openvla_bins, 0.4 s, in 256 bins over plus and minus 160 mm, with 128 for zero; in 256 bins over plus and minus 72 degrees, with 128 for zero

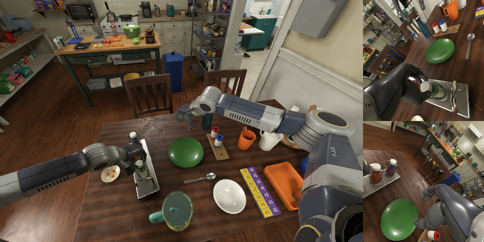R 16 16 671, 0 70 71, -58 -58 57, 57, tips 15 11 124, 24 83 126, 6 83 125, -10 40 66, -22 39 60. L -196 194 650, 0 71 71, -49 62 -62, 23, tips 16 -27 124, 24 -66 125, 4 -65 125, -10 -40 60, -21 -40 54. Base. Camera 778, 0 -70 -71

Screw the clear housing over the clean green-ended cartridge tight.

128 128 128 128 128 128 150 128 128 128 128 128 128 128 128 128 128 128 128 128 128 128 128 128 128 128 154 154 22 128 128 128 128 128 128 128 128 128 128 127 127 128 127 126 128 128 128
